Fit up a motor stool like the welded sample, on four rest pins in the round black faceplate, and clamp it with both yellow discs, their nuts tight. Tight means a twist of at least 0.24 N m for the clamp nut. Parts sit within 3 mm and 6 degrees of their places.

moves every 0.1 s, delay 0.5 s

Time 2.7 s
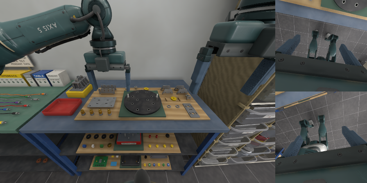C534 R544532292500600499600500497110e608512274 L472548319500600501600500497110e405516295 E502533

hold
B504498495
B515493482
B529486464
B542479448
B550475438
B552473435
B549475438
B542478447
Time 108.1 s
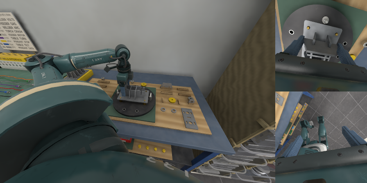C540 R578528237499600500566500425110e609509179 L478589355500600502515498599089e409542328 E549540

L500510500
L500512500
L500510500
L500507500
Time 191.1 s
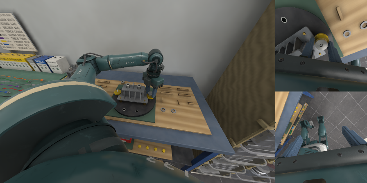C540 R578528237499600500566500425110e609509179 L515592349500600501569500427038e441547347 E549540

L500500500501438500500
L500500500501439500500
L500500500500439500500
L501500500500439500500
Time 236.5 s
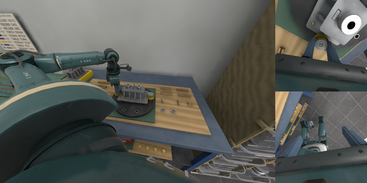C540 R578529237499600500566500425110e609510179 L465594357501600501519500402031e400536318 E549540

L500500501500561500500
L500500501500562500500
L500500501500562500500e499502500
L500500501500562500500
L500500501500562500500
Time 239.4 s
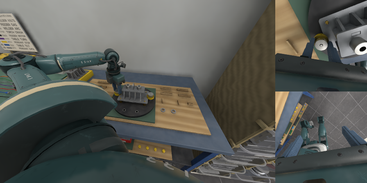C540 R578529237499600500566500425110e609510179 L465594357500600500570500428040e401538318 E549540

L500500499500441500500
L500500499500439500500e500502500
L500500500500438500500
L500500500500439500500
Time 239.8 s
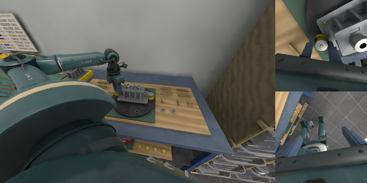C540 R578529237499600500566500425110e609510179 L465594357500600500570500428038e401538318 E549540

L500500500500439500500
L500500500500438500500
L500500500500438500500e501502501
L500500500500438500500
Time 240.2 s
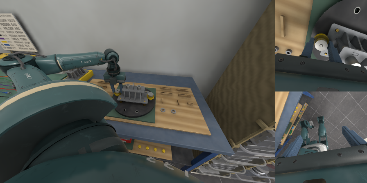C540 R578529237499600500566500425110e609510179 L465594357500600501600500504038e401538318 E549540

L500500500500439500500
L500500500500438500500
L500500500500438500500e500501500
L500500500500438500500
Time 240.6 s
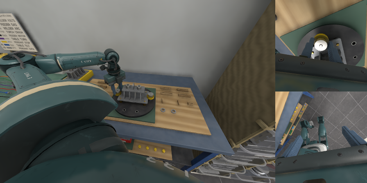C540 R578529237499600500566500425110e609510179 L465594357500600501560500580038e401537318 E549540

L500500500500439500500
L500500500500439500500
L500500500500439500500e500501500
L500500500500439500500
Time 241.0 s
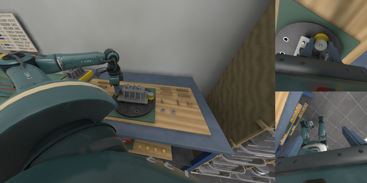C540 R578529237499600500566500425110e609510179 L465594357500600500476500597038e401537318 E549540

L500500500500439500500
L500500500500438500500
L500500500500439500500e501502501
L500500500499439500500
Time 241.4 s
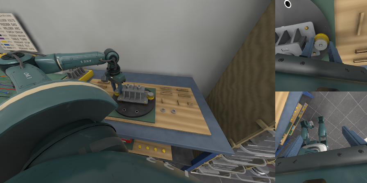C540 R578529237499600500566500425110e609510179 L465594357500600500415500553038e401537318 E549540

L500500500499439500500
L500500500500438501500
L500500500500438501500e499502500
L500500500500443500483
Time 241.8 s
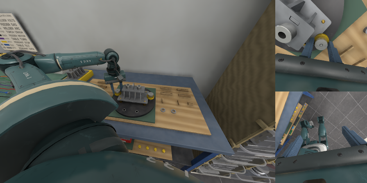C540 R578529237499600500566500425110e609510179 L465594357501600501410501457038e400536318 E549540

L500500500500463500500
hold
hold
L500500501500500500500
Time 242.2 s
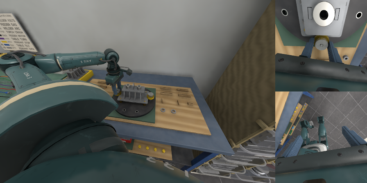C540 R578529237499600500566500425110e609510179 L465594357500600501476501403038e401537318 E549540

hold
hold
L500500501500524500500
L500500501500547500500
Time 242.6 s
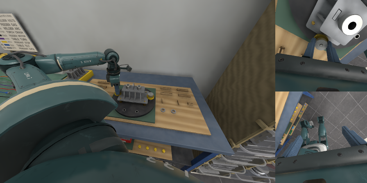C540 R578529237499600500566500425110e609510179 L465594357500600500519500402031e401537318 E549540

L500500501500558500500
L500500501500559499500
L500500501500559499500e500503500
L500500501500559500500
L500500501500559500500
L500500501500559500500
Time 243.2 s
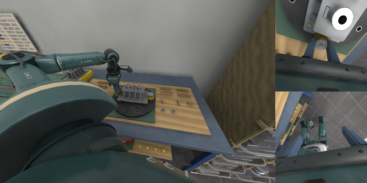C540 R578529237499600500566500425110e609510179 L465594357500600500488500401030e401537318 E549540

L500500500500559499500
L500500500500559499500e500503500
L500500500500559499500
L500500501500559499500
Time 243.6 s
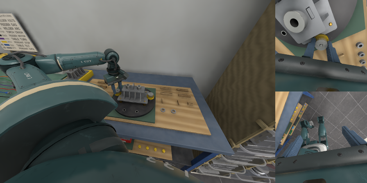C540 R578529237499600500566500425110e609510179 L465594357500600500417500444030e401537318 E549540

L500500501500558499500
L499500501500559499500
L499500501500559499500e498502498
L499500501500558499500
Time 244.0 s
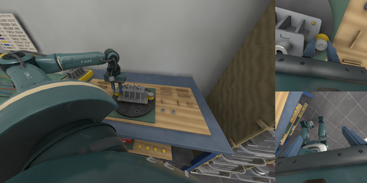C540 R578529237499600500566500425110e609510179 L465594357500600500403500524030e401537318 E549540

L499500501500558499500
L499500501500559500500
L499500501500559500500e501502501
L499500501500559500500
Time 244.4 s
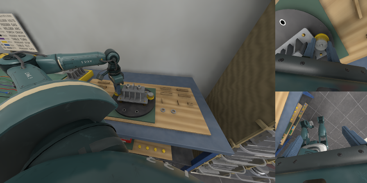C540 R578529237499600500566500425110e609510179 L465595357500600500445499583030e401537319 E549540

L499500501500559500500
L499500501500559500500
L499500501500559500500e501502501
L499500501500556500500
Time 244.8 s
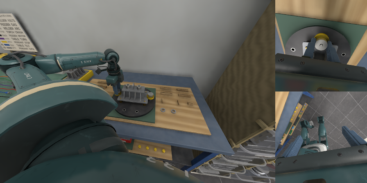C540 R578529237499600500566500425110e609510179 L465594357500600501536499593030e401537318 E549540

L500500501500536500500
L500500500500516500500
hold
hold
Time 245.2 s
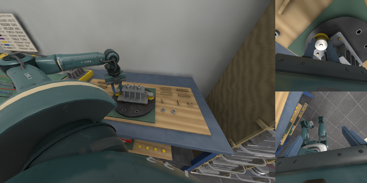C540 R578529237499600500566500425110e609510179 L465595357500600500594500535030e400537318 E549540

L499500500500511500500
L499500500500521500500
L499500500500526500500
L499500500500524500500
